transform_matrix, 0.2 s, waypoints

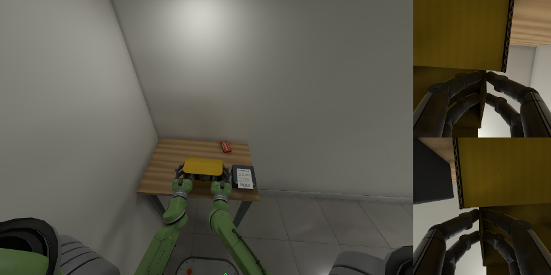R 515 -51 977, 98 -6 -17, 7 100 4, 0, tips 18 -8 146, 18 5 146, -18 6 146, -18 -7 146. L 520 138 976, 99 2 -17, -3 100 -5, 5, tips 19 11 146, 18 -9 146, -18 -10 146, -18 10 146. Base. Camera 113 5 1604, 72 4 -70, 6 -100 0
right matrix: -0.165 0.073 0.984 0.515 0.054 0.996 -0.065 -0.051 -0.985 0.042 -0.168 0.977; gripper: 0.000; thumb: 0.018 -0.008 0.146; index: 0.018 0.005 0.146; middle: -0.018 0.006 0.146; ring: -0.018 -0.007 0.146
left matrix: -0.167 -0.030 0.985 0.520 -0.058 0.998 0.021 0.138 -0.984 -0.053 -0.168 0.976; gripper: 0.005; thumb: 0.019 0.011 0.146; index: 0.018 -0.009 0.146; middle: -0.018 -0.010 0.146; ring: -0.018 0.010 0.146
base: 0.000 0.000 0.000

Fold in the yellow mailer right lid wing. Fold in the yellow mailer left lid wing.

right matrix: -0.164 0.073 0.984 0.514 0.054 0.996 -0.065 -0.050 -0.985 0.043 -0.167 0.977; thumb: 0.018 0.003 0.141; index: 0.018 -0.011 0.138; middle: -0.018 -0.010 0.138; ring: -0.018 0.008 0.138
left matrix: -0.171 -0.030 0.985 0.519 -0.062 0.998 0.020 0.138 -0.983 -0.058 -0.173 0.976; gripper: 0.029; thumb: 0.019 0.027 0.146; index: 0.018 -0.023 0.147; middle: -0.018 -0.024 0.147; ring: -0.018 0.025 0.146
